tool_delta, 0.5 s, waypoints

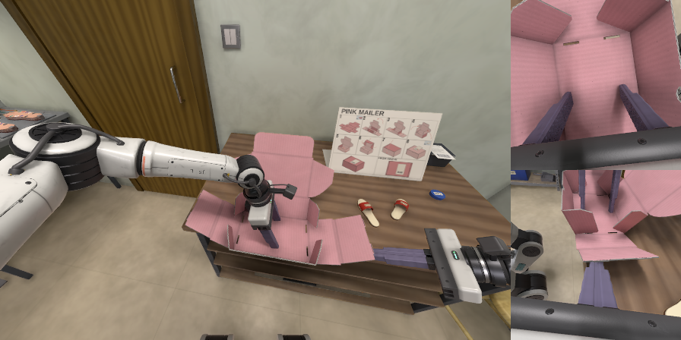R 299 463 177, -75 58 32, 40 0 92, 0. L 64 509 266, 31 95 -5, -17 0 -99, 82. Base. Head 0 43. Camera 1206, 0 68 73, 100 0 0

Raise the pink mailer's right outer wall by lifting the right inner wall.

R587493522500501500500 L494501515500500500501 B500500500
